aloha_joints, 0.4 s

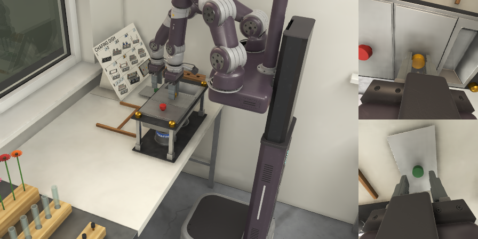R joints 3 68 25 57 0 31 -3, 533 -218 847, -1 0 -100, -1 -100 0, 46. L joints -26 23 34 116 -1 7 27, 319 63 982, 1 0 -100, -1 -100 0, 27. Torso joints 844. Base. Camera -265 1464 1861, 31 -77 -55, -92 -39 4
[-0.455, 0.409, 0.587, 2.018, -0.022, 0.119, 0.471, 0.29, 0.060, 1.183, 0.429, 0.989, 0.002, 0.546, -0.053, 0.49, 0.844, 0.000, 0.000, 0.000]

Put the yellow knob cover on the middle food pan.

[-0.455, 0.412, 0.588, 2.015, -0.020, 0.119, 0.469, 0.49, 0.060, 1.184, 0.429, 0.988, 0.002, 0.547, -0.053, 0.49, 0.844, 0.000, 0.000, 0.000]
